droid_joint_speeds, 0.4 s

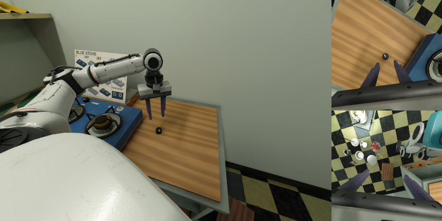R joints 114 103 -83 141 -69 113 -139, 221 -381 211, 0 0 -100, 0 100 0, 128. L joints 75 69 -65 112 89 -102 101, 407 342 142, -1 1 -100, -85 52 1, 52. Torso joints 361. Base. Head 40 41. Camera 135 54 518, 57 48 -66, 64 -76 0

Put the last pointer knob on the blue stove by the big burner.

[0.00, 0.00, 0.00, 0.00, -0.01, 0.00, -0.01, 0.00, -0.32, -0.04, -0.15, -0.01, -0.28, 0.36, 0.01, 0.59, 0.000, 0.000, 0.000, 0.000, 0.00, 0.00]
